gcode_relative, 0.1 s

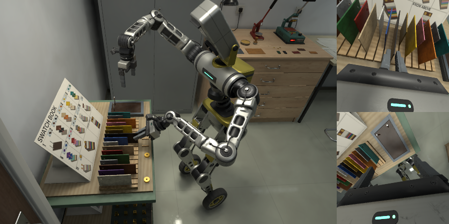R 466 -217 241, 0 0 -100, -72 -70 0, 110. L 533 40 79, 75 -33 -57, -40 -92 0, 14. Base. Camera 801 786 915, -39 -65 -65, -88 47 5

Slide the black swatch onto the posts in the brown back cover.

T1 G91 G1 X1.3 Y1.8 Z-1.0 A0.0 B0.0 C-0.5 S110.0
T2 G91 G1 X0.0 Y0.0 Z0.0 A0.0 B0.0 C0.0 S0.0
